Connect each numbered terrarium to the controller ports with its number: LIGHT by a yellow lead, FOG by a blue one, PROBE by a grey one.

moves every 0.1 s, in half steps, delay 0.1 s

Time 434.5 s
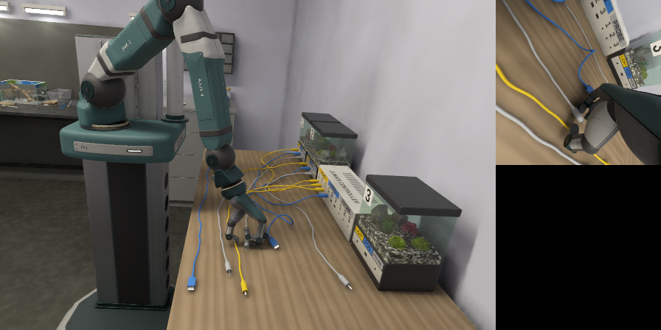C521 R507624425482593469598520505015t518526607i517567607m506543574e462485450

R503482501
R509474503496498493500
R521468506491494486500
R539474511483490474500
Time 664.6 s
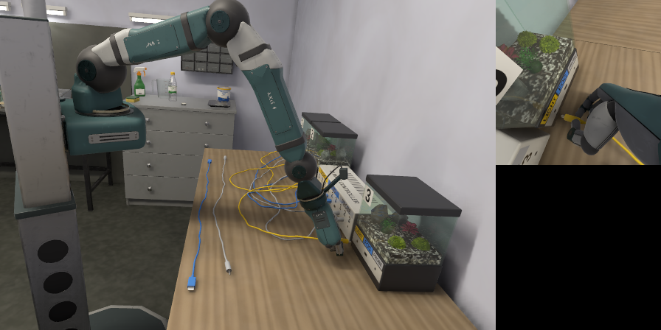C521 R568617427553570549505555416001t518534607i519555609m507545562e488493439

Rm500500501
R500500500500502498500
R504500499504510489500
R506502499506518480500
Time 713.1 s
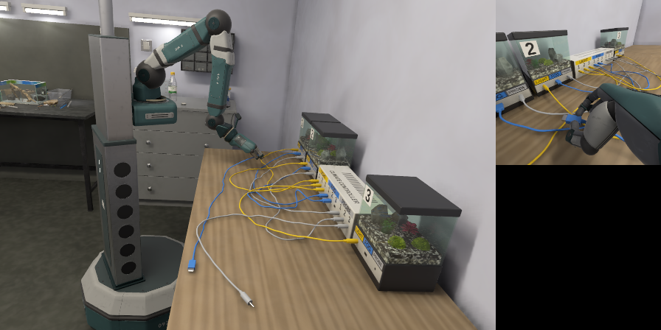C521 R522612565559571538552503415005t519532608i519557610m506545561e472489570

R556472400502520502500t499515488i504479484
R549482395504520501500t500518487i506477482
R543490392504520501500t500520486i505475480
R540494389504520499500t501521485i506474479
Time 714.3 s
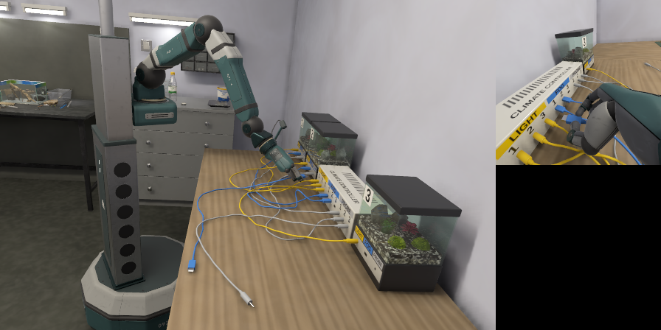C521 R552605500569570520517511402005t517532608i518558610m506545562e466496546

R537526393502512498500
R538536409500510498500
R537546428500506500500
R528544454
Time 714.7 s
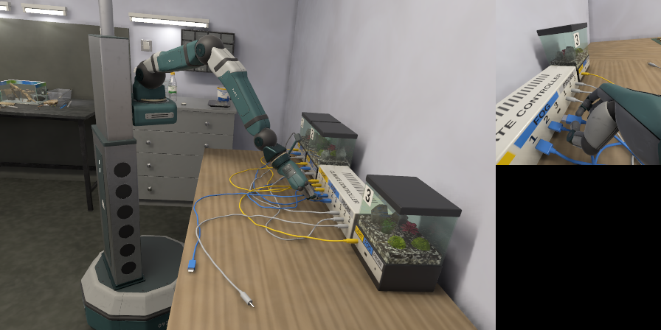C521 R562611477571569515508513401005t517532608i519558610m506545562e469511538

R518534476
R508518490
R503508495t500517487i505477482
Rt502518488i504477485m500500499
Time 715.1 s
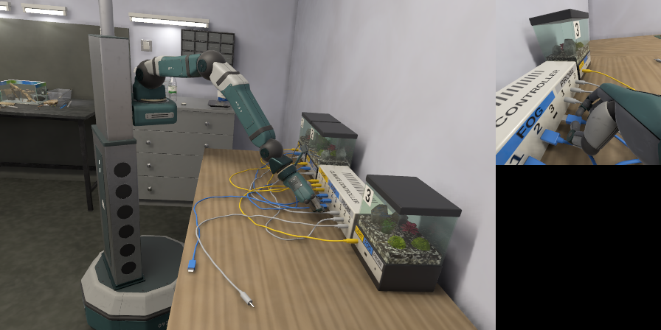C521 R566617472571569515508513401005t517532608i518558610m506545562e471523535

Rt502513491i504481488
Rt501512492i503482489
Rt501512492
hold
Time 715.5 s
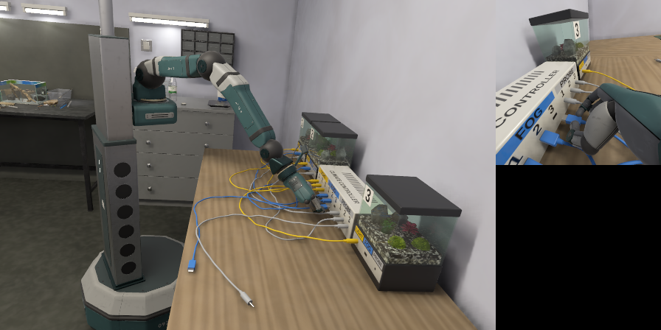C521 R566617472571569514508513401005t518532608i518557610m506545561e471523535

hold
hold
Ri503482489m500500501
hold
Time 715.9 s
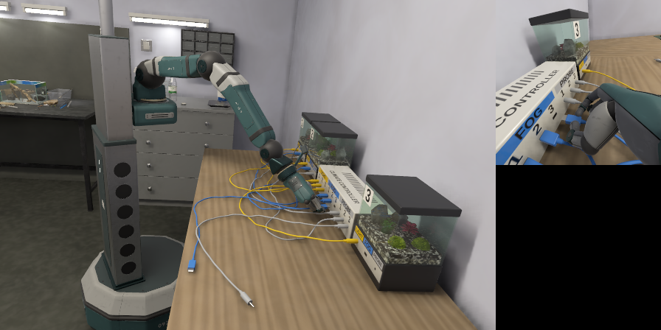C521 R566617472571569514508513401005t518532608i519557610m506545561e471523535

hold
hold
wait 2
R502498502498500498500
R507496503498498498500
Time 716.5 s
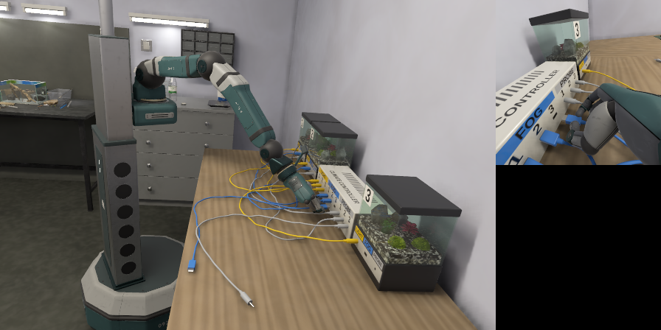C521 R566617472571569514508513401005t518532608i518557611m506545562e471523535

R511496502498498498500
R511496502498498498500
R507498503
R504498501498498500500
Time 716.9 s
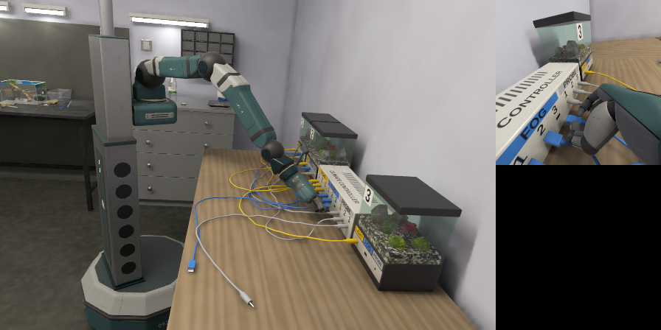C521 R568617472571569514509511401005t518532608i518557611m506545562e472524535

hold
hold
hold
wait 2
R502500500500500498500
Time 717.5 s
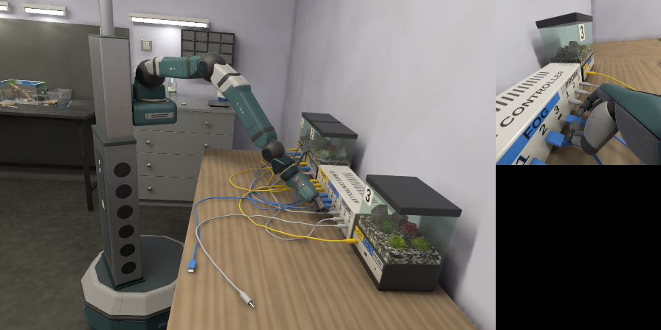C521 R568617472571569514510510401005t518532608i518557611m506545562e472524535

R506500501
R508500500
R508500500
R510500500
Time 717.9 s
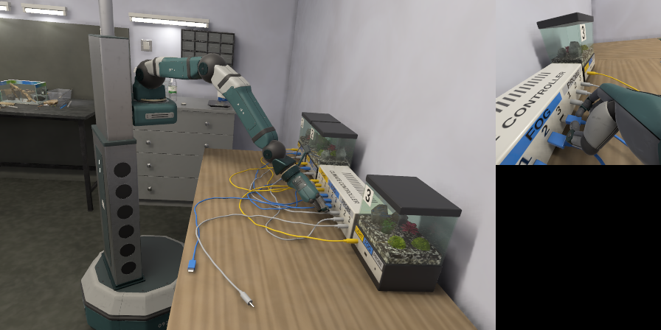C521 R570617472572568514510510401005t518532608i518557611m506545562e472525535

R510500500500498500500
R508500500
R508500500t501515491i504480487
R511500502t502518489i505478485
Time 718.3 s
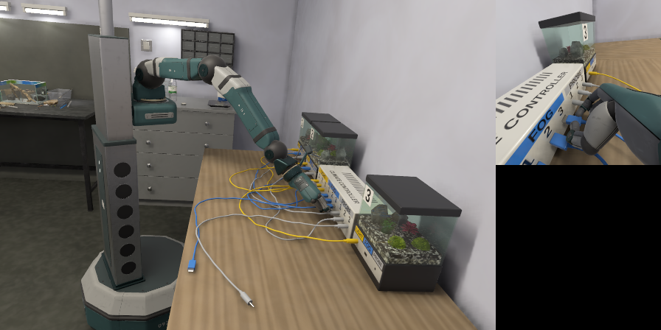C521 R571617472572568514510510401005t518532608i518557611m506545562e472526535

Rt502520487i506476482
Rt502522485i506474480
Rt503524483i507473478
R509500502498498498500t503525482i507472476
R509500502495496497500
R511500504491496498500
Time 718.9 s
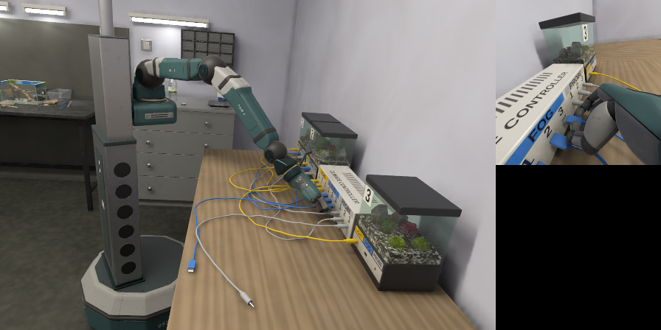C521 R571617472572568514511509401005t518532608i518557611m506545562e472527535

R511500504489494496500
R513500506
R513500506502500502500
R515500505513504506500
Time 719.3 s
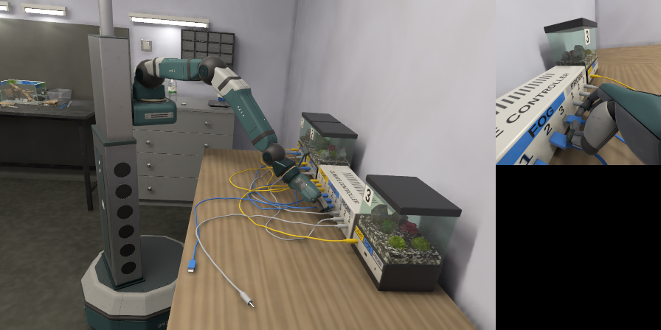C521 R571617472573567512513504401005t518532608i518557611m506545562e472527535

R516500507520506506500
R516502507520508506500
R515504505511502504500
R517504505498496500500
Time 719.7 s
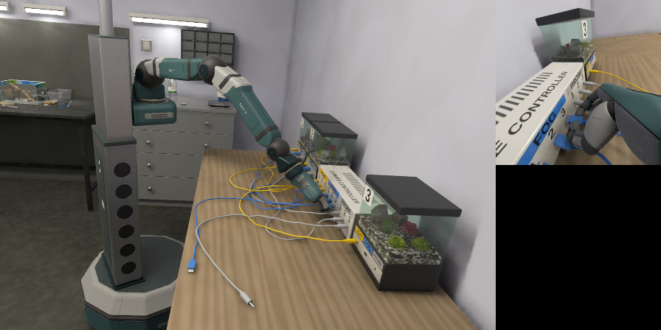C521 R572616473571568517508516402004t517532608i518558611m506545562e473527536

R519506504487492496500
R519506505482490493500
R517504505491494496500
R517504505504500501500
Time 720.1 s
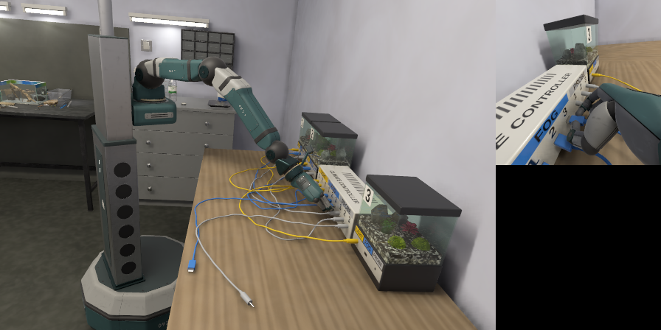C521 R573616473572568514513506401004t517532608i518558611m506545562e473528536

R511504504
R507504505
R505504505
hold
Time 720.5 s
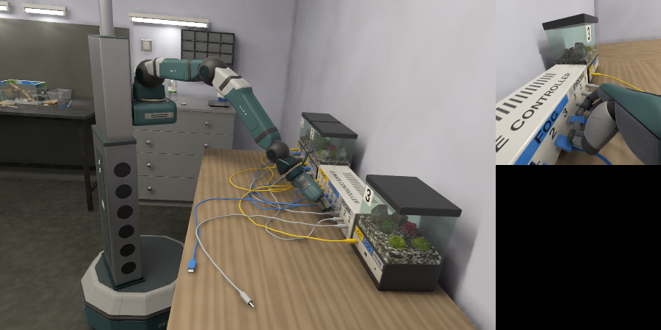C521 R573616473572568514512509401004t517533608i518558611m506545562e473528536

hold
R505506503500504490500
R503508504500508480500
R503508504499508476500
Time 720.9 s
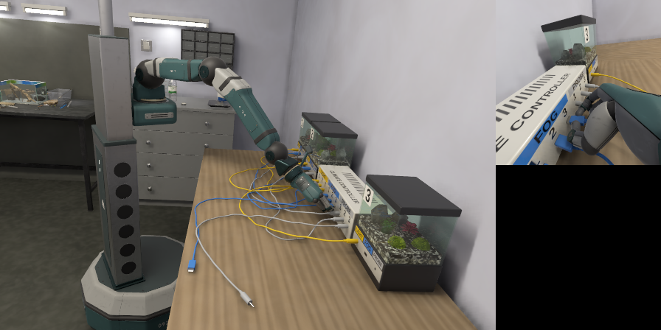C521 R573616473576564513510508401004t517533608i518558611m506545562e473528536

R505508503500506478500
R507506503495502485500
R509508502493498493500
R511508502499500494500
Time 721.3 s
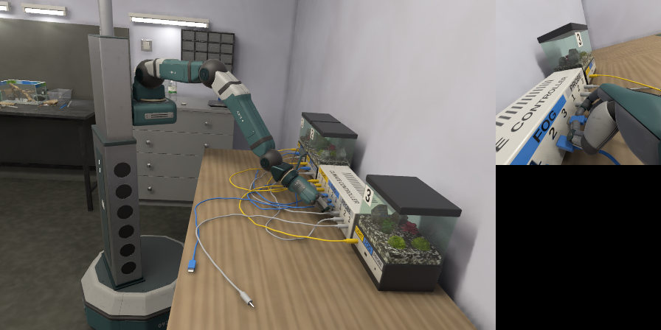C521 R573616473584554509508504400004t518533607i518558611m506545562e473529536

R513510504505502493500
R513510506502500498500
R515510505496496503500
R517512503498498502500
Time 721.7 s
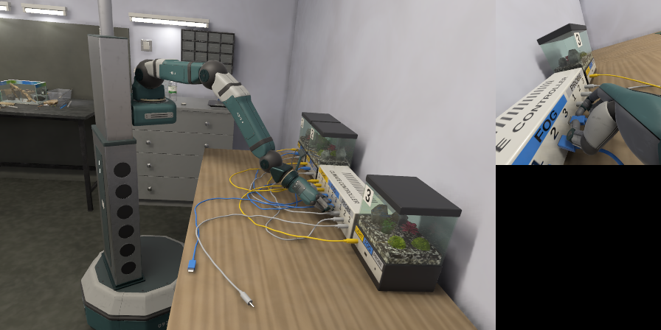C521 R573616473585552509507505400004t519533607i518559611m506546562e473531536

R515512503502500500500
R507512503
R498512502
hold
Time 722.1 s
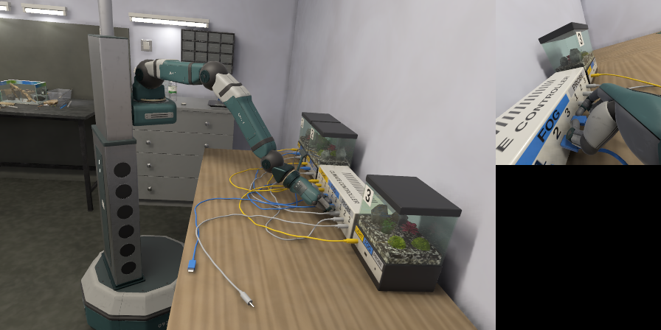C521 R575616473585552509507505400004t519533607i518559611m506545562e474531536

R499512504
R498512502
hold
R498510502500500502500
R498508502503500504500
R500504502503500506500
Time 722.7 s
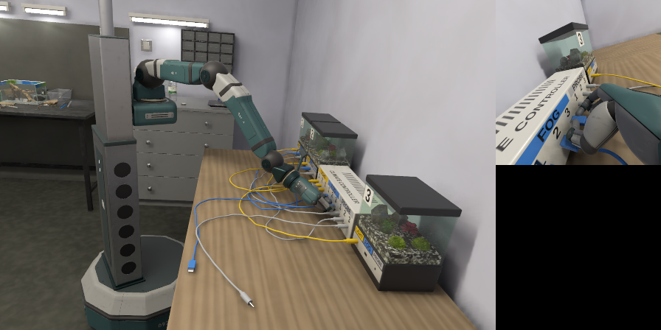C521 R575616473585553509507505400004t520533607i518559611m506545562e474531536

R502504502
R506504501501500504500
R508504500
R510504500500500500500
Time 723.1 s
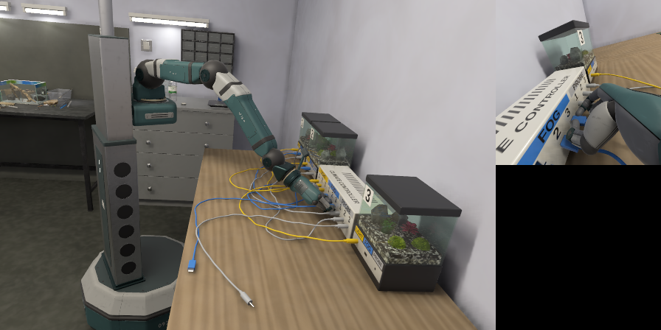C521 R575616473583555510508506400004t519533607i518559611m506545562e474531536

R510504500
R510504500
R508504500
R506502501
hold
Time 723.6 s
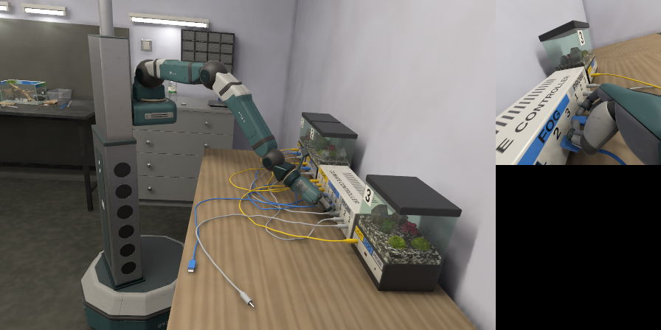C521 R575616473583554510508506400004t519533607i518559611m506545562e474531536

hold
R502502502t502524485i507472478
R500500502t501519489i505477482m500499503
Rt500507496i502492492m500499506
R498500500t499498500i500504496m500499510
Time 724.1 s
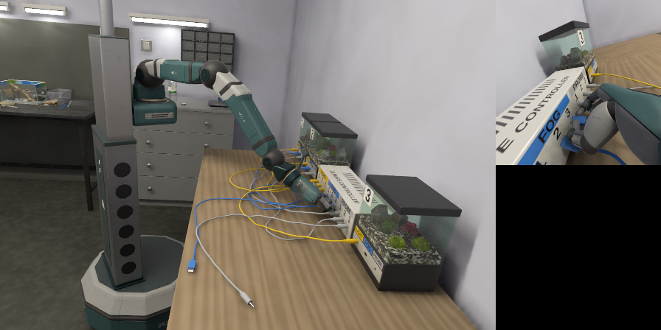C521 R575616473583554510508506400004t519533607i518559612m506545563e474530536

R492500501500500502500t498496500i499506496m500499509
R485502499501500506500i499506498m500500508
R482504499503500507500t498497499i499505499m500500506
R480508500503500507500t499498499i499504500m500500502
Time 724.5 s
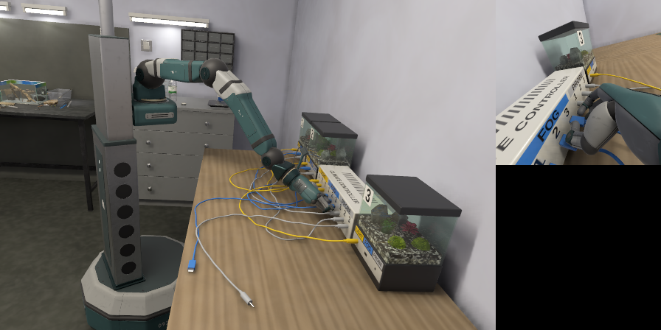C521 R573616474582556510508507401008t518530607i518562607m506544573e473528536

R484510499503500507500
R487508498503500506500t499499500m500500498
Rt500501500i499502501
R498504500500500502500
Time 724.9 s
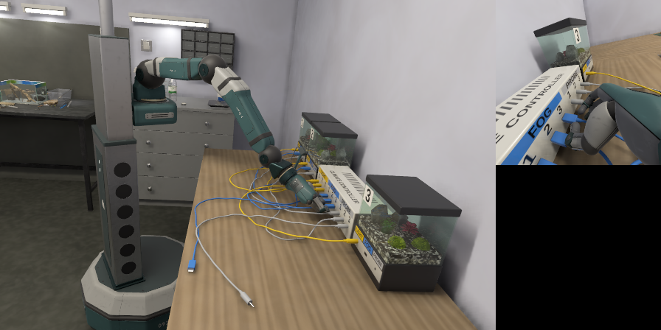C521 R570617473579560511507509401011t517529606i518565606m506544575e472526535

Ri499502502
Rt500501500
Rt500505500i500497501
Ri501496500
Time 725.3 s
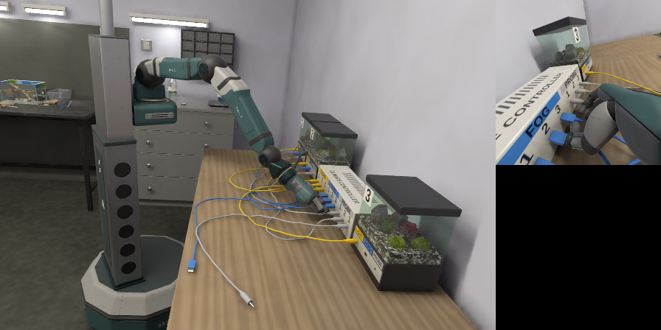C521 R569617473579560511507509401010t518529606i517565608m506544574e472526535

Ri501495500
Ri501495500
Ri500495500
R502502502i500495500
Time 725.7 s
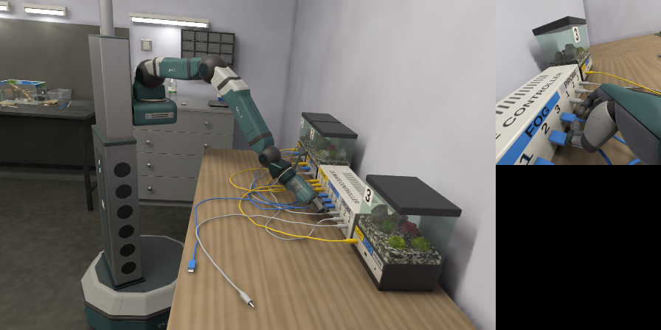C521 R569617473579561511507509401005t518532607i518560608m506544574e472526535

Rt500498500i500497500
R502502502500500500500t500503498i501495498
Rt501509496i502491495m500500497
Rt501513494i503488493
Rm500500497
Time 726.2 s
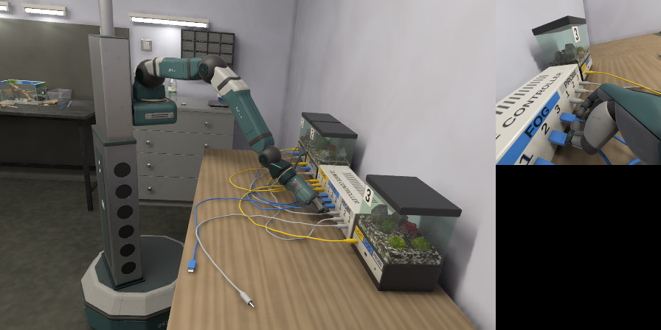C521 R569617473579560511507509401003t518532607i518558609m506544573e472526535

Rm500500497
Rm500500497
Rm500500497
R502502502
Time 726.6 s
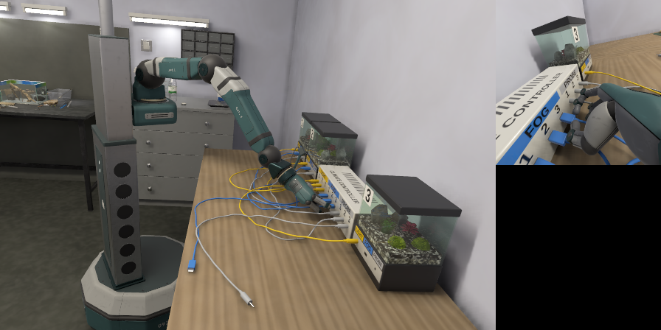C521 R569617473579560511507510401003t518532607i527557609m506544569e472526535

Rt501513493i494489493m500500497
R505502503
R507504503
R506506501i500487493m500500497
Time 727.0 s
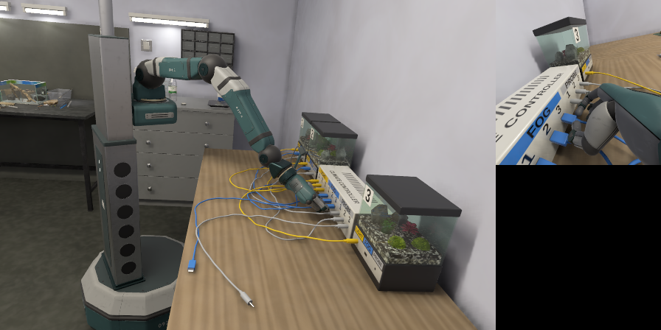C521 R569617473579560511507509401003t516533607i519558609m506544566e472526535

R508506500
R508506500
R510506500m500501499
R512506500
R515506501500498500500
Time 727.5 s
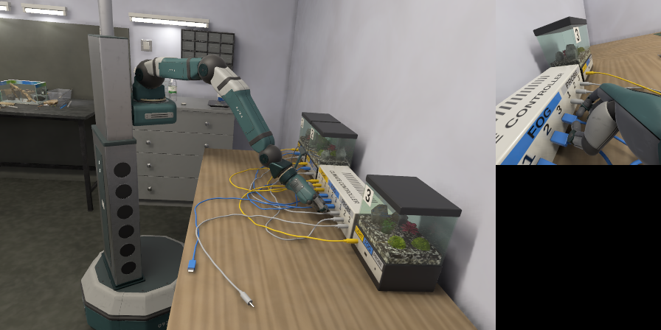C521 R570617473579560511507509401004t516533607i518558608m506544563e472526535

R511506502
R506506501500500500500
hold
hold
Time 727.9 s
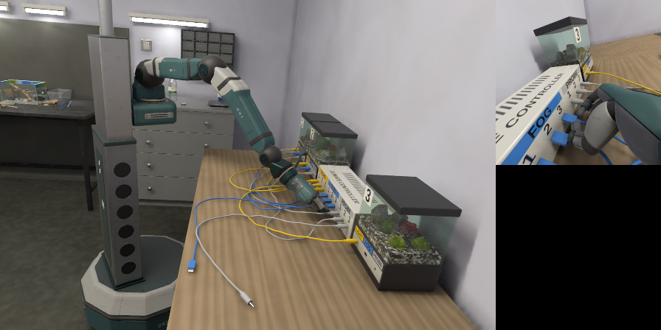C521 R570617474579560511507509401004t516533607i518558608m506545563e472526536

R508504500
R512504500
R514504499
R518502499
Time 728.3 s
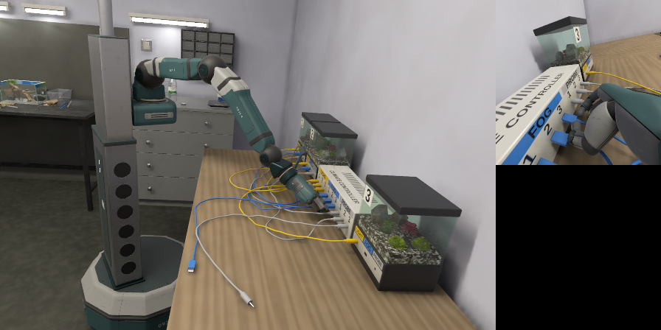C521 R570617474579560511507510401004t516532607i518558608m506545563e472526536

R520502498
R520502498498498500500
R516504499
R512504500
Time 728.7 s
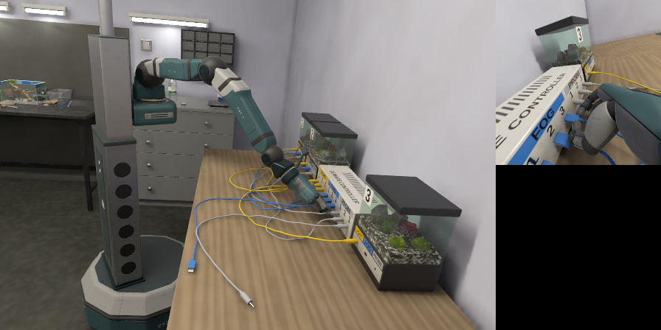C521 R571617473579560512508509401004t516533606i518559609m506545563e473527536

hold
hold
R502504500500500500500t501506497i501492496
R492504500t501500500i500499500
R485502499500502500500t500497500i500502500
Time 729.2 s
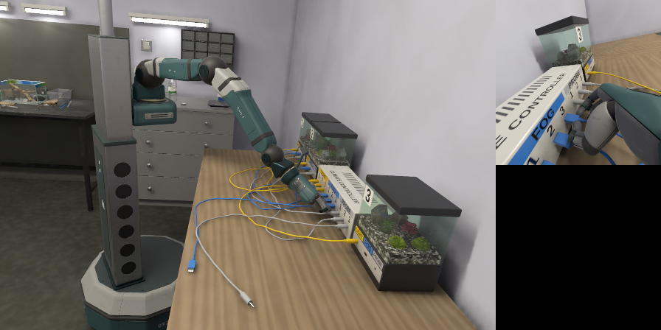C521 R571617474579560512507510401004t516533606i518560609m506545563e473527536

R483500497
R483494495
R485486495498502500500i500502499m500500501
R477472498t501502500i500501499m500499505
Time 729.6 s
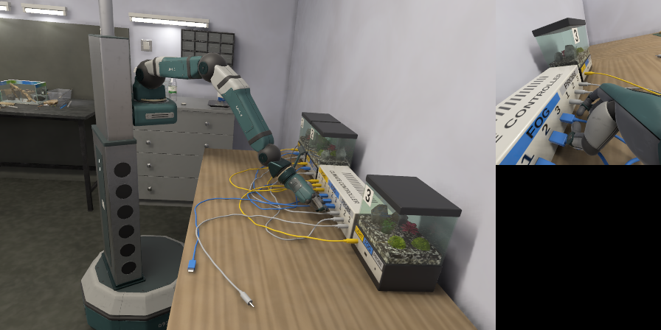C521 R568616473579561511506509401008t516530606i518562609m506545563e472524535

R466460504500502502500m500499506
R455456523501500508500m500500506
R449462544503496514500t501501500i500499499m500500506
R443476574504490522500m500500505
